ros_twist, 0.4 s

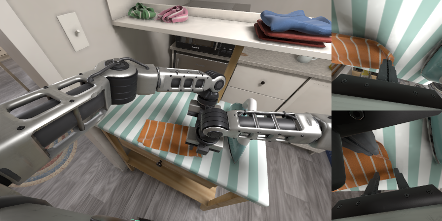R 343 -82 893, 12 0 -99, -13 -99 -1, 41. L 413 -78 917, -29 5 -96, -17 -98 0, 1. Base. Head 9 49. Camera 117 12 1356, 65 10 -75, 15 -99 0

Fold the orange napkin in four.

right_twist: {linear: {x: 0.000, y: -0.003, z: -0.026}, angular: {x: 0.00, y: 0.00, z: 0.00}}
right_gripper: {position: 0.041}
left_twist: {linear: {x: 0.000, y: 0.000, z: -0.006}, angular: {x: 0.00, y: 0.00, z: 0.00}}
left_gripper: {position: 0.000}
cmd_vel: {linear: {x: 0.000, y: 0.000}, angular: {z: 0.000}}
head: {pan: 0.00, tilt: 0.00}
